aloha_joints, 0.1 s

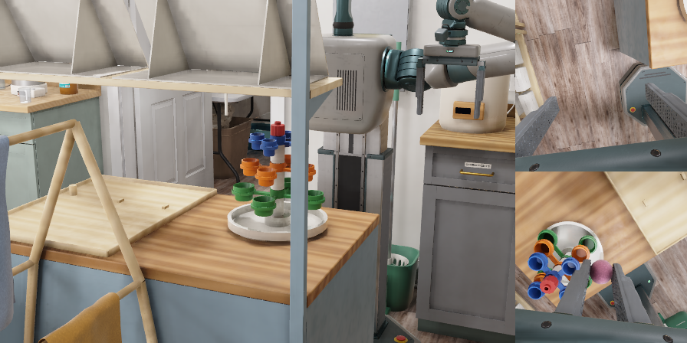R joints 127 26 -106 87 -57 94 100, 601 -130 374, -1 0 -100, -68 -73 1, 31. L joints 123 72 -94 122 -66 108 -127, 427 401 303, 0 0 -100, 0 -100 0, 128. Torso joints 725. Base. Camera 2226 708 618, -88 -41 -26, -42 91 0
[2.146, 1.251, -1.634, 2.122, -1.153, 1.881, -2.209, 1.00, 2.222, 0.451, -1.851, 1.513, -0.990, 1.639, 1.749, 0.24, 0.725, 0.000, 0.000, 0.000]

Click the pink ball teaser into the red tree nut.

[2.146, 1.252, -1.634, 2.123, -1.152, 1.880, -2.209, 1.00, 2.220, 0.312, -1.817, 1.416, -0.951, 1.642, 1.750, 0.16, 0.725, 0.000, 0.000, 0.000]
